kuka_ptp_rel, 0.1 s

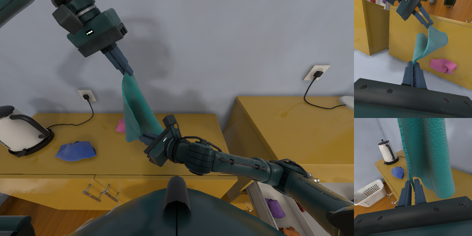R joints 41 23 -71 132 10 -56 40, 362 111 473, 53 79 -32, 83 -55 1, 8. L joints 107 45 -72 98 112 -95 -119, 448 141 665, 13 -36 -92, 2 93 -36, 3. Torso joints 427. Base. Head 0 43. Camera 112 0 798, 73 0 -68, 0 -100 0

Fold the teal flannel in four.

R: PTP_REL {A1 -0.11, A2 0.03, A3 -0.05, A4 -0.07, A5 -0.12, A6 0.13, A7 -0.01}
R: GRIP(0.5)
L: GRIP(0.3)
